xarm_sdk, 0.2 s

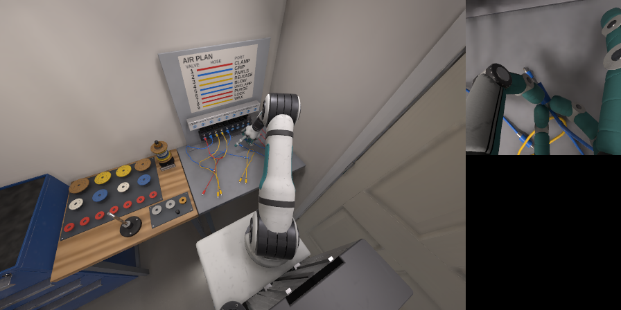R 660 -284 59, 35 19 -92, -79 -46 -40, 12, tips 0 -12 130, 93 -31 143, 11 11 132, -10 10 132, -93 -30 143. Base. Camera 12 150 820, 57 -29 -77, -45 -89 0
arm.set_servo_cartesian([660.0, -284.5, 59.2, -156.7, -0.4, -60.1])
arm.set_gripper_position(65)
arm.move_thumb(0.0, -12.3, 130.1)
arm.move_index(93.3, -30.6, 142.9)
arm.move_middle(10.6, 11.0, 131.8)
arm.move_ring(-10.2, 10.4, 131.9)
arm.move_little(-93.0, -30.4, 143.1)
base.move(0.0, 0.0, 0.0)

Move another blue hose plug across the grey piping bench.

arm.set_servo_cartesian([633.1, -282.4, 67.0, -158.8, -1.8, -52.4])
arm.set_gripper_position(49)
arm.move_thumb(0.0, -12.4, 130.0)
arm.move_index(93.9, -30.9, 142.6)
arm.move_middle(7.7, 10.1, 130.3)
arm.move_ring(-7.4, 9.5, 130.5)
arm.move_little(-93.9, -30.4, 143.2)
base.move(0.1, 0.0, 0.0)
